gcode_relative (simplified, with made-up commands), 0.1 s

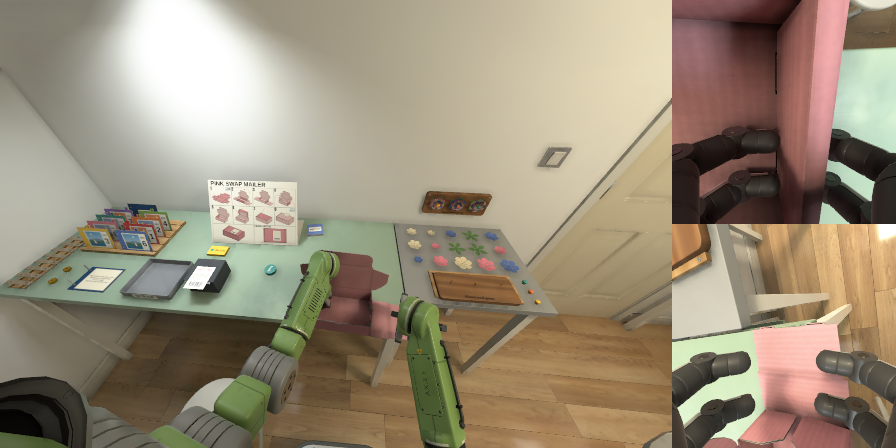R 475 -198 84, 44 -14 -89, -87 20 -46, 46, tips 19 -31 131, 18 31 130, -18 31 130, -18 -31 131. L 559 118 6, 7 20 -98, 9 98 20, 7, tips 18 12 127, 18 -10 125, -18 -10 126, -18 12 129. Base. Camera 114 4 789, 76 5 -65, 6 -100 0

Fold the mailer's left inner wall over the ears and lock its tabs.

T1 G91 G1 X-7.9 Y-7.7 Z-11.1 A-1.2 B-0.4 C2.0 S46.0
T2 G91 G1 X0.0 Y-0.4 Z-4.5 A0.0 B0.0 C0.0 S0.0
